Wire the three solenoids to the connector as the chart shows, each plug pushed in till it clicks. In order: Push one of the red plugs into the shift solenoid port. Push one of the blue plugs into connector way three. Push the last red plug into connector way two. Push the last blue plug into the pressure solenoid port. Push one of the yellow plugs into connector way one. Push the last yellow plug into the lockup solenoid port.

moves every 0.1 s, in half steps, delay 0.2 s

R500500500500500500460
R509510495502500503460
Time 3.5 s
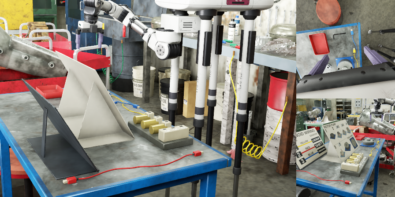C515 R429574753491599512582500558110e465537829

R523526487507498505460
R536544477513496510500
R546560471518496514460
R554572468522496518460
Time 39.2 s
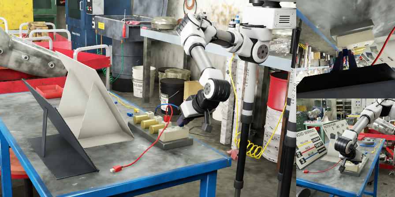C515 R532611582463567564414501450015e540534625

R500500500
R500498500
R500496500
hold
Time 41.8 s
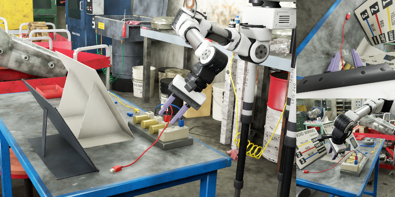C515 R514598549441581500420442512036e536529635

R412566447409528495500
R425566452415524488500e469590542
R441562460426518484500e478588537
R458550472445512485500
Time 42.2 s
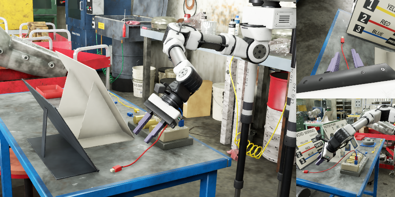C515 R495610536438569464428467561036e528544644

R474540483462506487500
R487524493479502493500
hold
hold
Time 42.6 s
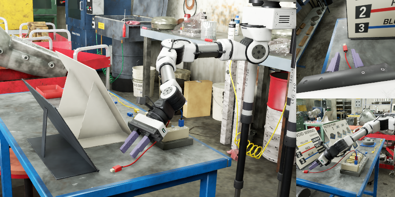C515 R487620531441560445431499573036e525560650

hold
R500502500
hold
R495506494500500500489
R485518481
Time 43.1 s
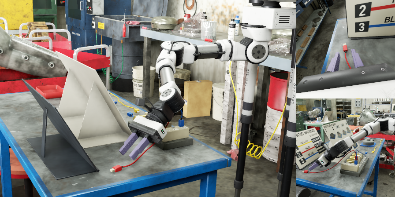C515 R487620531441559444431500573036e525562651

R477528474
R476528476
R480524480
R486516486
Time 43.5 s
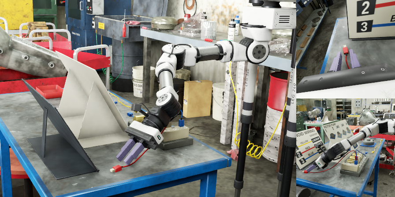C515 R483624527441559445431500573025e526565647

R493510491
hold
hold
hold
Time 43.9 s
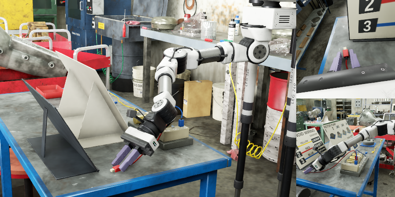C515 R481628524441559445431500573025e527568643

R500500500500500500483
hold
hold
hold
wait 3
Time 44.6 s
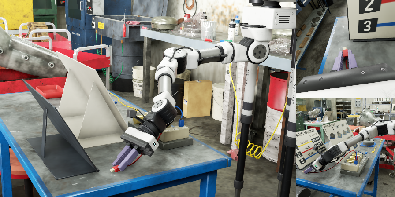C515 R481628524441559444431500573015e527568643

hold
R500488500
R500474500e497478500
R502454503
R504446505
R502462506
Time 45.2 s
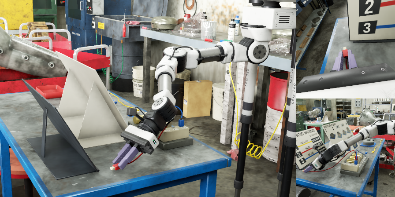C515 R481625524441559444431500573015e527566643

hold
hold
hold
hold
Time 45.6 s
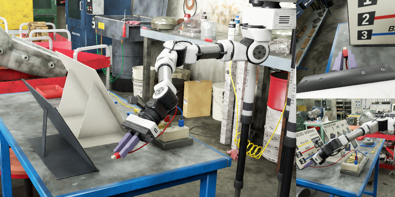C515 R481617525441559445431500573015e526561645

R501496502
R507482509512498506500
R516464523529494511500
R531450539550488515500
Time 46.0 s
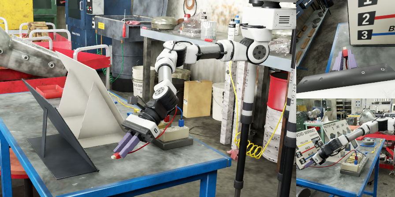C515 R481617525441559444431500573015e526561645

R540442555568480515500
R553446568580474511500
R559452576584472503500
R564462582586470496500
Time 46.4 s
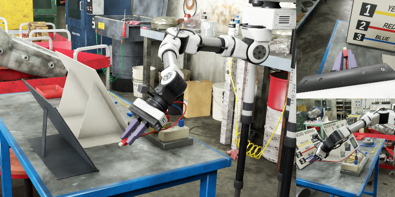C515 R487608533439568460427469561015e528546644

R568470584587468488500e519458482
R571480584584468480500e512482483
R571490584581468474500e511492481
R574500584578466469500e511494479
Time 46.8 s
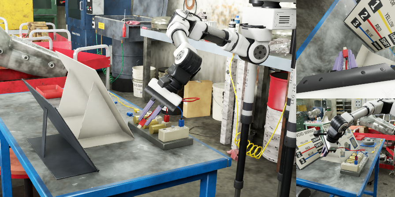C515 R500599550444583494417446515015e532531642

R575504583574466465500e513494477
R568512577566470464500e511498479
R558520564556474464500e507508479
R538520542537484473500
